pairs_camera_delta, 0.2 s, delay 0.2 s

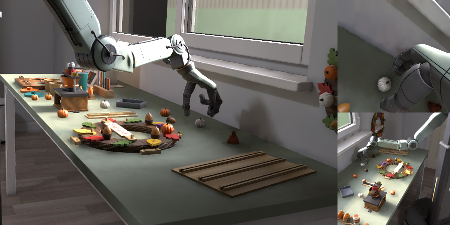R 111 -3 1638, -6 98 20, 95 -1 30, 71, tips 19 10 149, 31 100 150, 8 100 150, -13 48 80. Base. Camera 380, 5 -98 -20

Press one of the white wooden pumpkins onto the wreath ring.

position x=+6 y=+23 z=+12 rotation rx=+0.0 ry=+0.0 rz=-0.1 grip=-12 thumb thumb_x=+0 thumb_y=+4 thumb_z=+0 index index_x=+0 index_y=-8 index_z=+0 middle middle_x=+0 middle_y=-8 middle_z=+0 ring ring_x=+0 ring_y=+0 ring_z=+0 | base forward=+0 left=+0 turn_left=+0.0
